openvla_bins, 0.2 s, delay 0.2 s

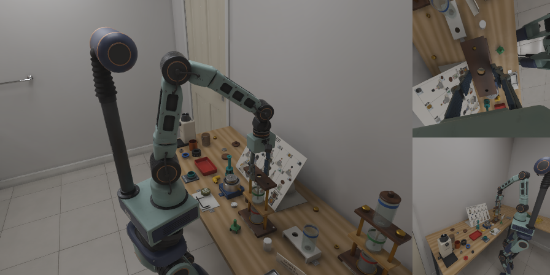R 219 147 1149, 5 88 48, -91 24 -33, 55. Base. Camera 1737, -5 -88 -47

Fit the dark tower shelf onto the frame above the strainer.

129 132 131 128 128 128 81 128 128 128
